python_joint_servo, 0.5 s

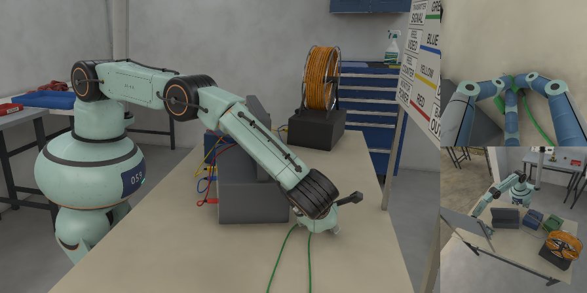R joints 23 79 36 50 81 56, 643 -94 14, 11 74 -66, -8 -65 -75, 9, tips 0 -12 145, 12 3 145, -13 3 145. Torso joints 297. Base. Camera 609 -905 493, -26 90 -34, 96 27 0
arm.servo_j([0.410, 1.374, 0.633, 0.872, 1.416, 0.973])
arm.gripper.move(0.009)
arm.move_thumb(0.000, -0.012, 0.145)
arm.move_index(0.012, 0.003, 0.145)
arm.move_middle(-0.013, 0.003, 0.145)
torso.move(0.297)
base.move(0.000, 0.000, 0.000)

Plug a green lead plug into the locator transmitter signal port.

arm.servo_j([0.411, 1.311, 0.700, 0.872, 1.414, 0.971])
arm.gripper.move(0.000)
arm.move_thumb(0.000, -0.009, 0.143)
arm.move_index(0.004, 0.003, 0.142)
arm.move_middle(-0.004, 0.003, 0.142)
